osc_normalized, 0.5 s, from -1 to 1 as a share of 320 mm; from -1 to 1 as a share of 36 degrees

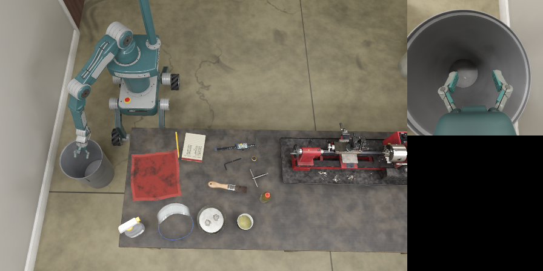R 538 -330 431, 62 -21 -76, -1 -97 26, 61. Base. Camera 1167 472 2437, -37 0 -93, -2 100 0

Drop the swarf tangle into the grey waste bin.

[-0.088, 0.034, 0.223, 0.097, -0.025, -0.036, -0.99, 0.000, 0.000, 0.000]
